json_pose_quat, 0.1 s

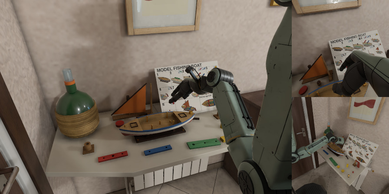R 542 -10 190, 40 58 -71, 83 -56 0, 31, tips 20 21 149, 20 90 150, 8 53 89, -13 48 80. Camera -116 338 569, 85 -27 -46, -32 -95 -3
{"arm": {"position": [0.542, -0.010, 0.190], "rotation": [0.175, -0.818, -0.433, -0.334], "gripper": 0.031, "thumb": [0.020, 0.021, 0.149], "index": [0.020, 0.090, 0.150], "middle": [0.008, 0.053, 0.089], "ring": [-0.013, 0.048, 0.080]}}

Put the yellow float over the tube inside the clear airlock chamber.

{"arm": {"position": [0.523, -0.057, 0.174], "rotation": [0.168, -0.828, -0.420, -0.332], "gripper": 0.030, "thumb": [0.020, 0.022, 0.149], "index": [0.020, 0.089, 0.150], "ring": [-0.014, 0.048, 0.080]}}
